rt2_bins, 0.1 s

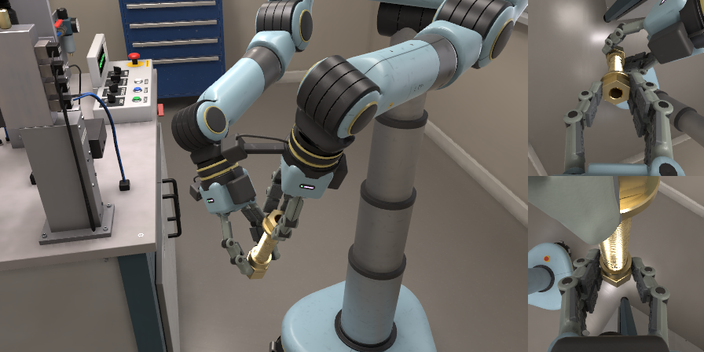R 570 -19 965, 10 52 -85, 98 -19 -1, 36. L 580 26 1071, -10 -37 -93, -80 -53 30, 32. Camera 1023 301 1471, -70 -48 -53, -56 83 0

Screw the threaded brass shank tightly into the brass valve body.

0 128 128 128 128 128 128 255 128 128 128 125 114 93 255
